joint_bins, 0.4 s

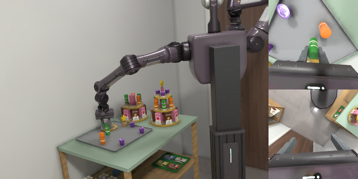R joints -5 144 36 116 -78 58 144, 375 -236 522, 0 0 -100, 0 100 0, 110. L joints 95 122 -123 78 -52 12 47, 144 687 99, 21 -1 -98, 4 100 0, 29. Torso joints 838. Base. Camera -1534 467 730, 97 1 -23, -1 -99 -10

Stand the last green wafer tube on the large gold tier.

129 130 128 126 127 130 126 255 131 118 152 161 107 104 164 56 125 128 128 128
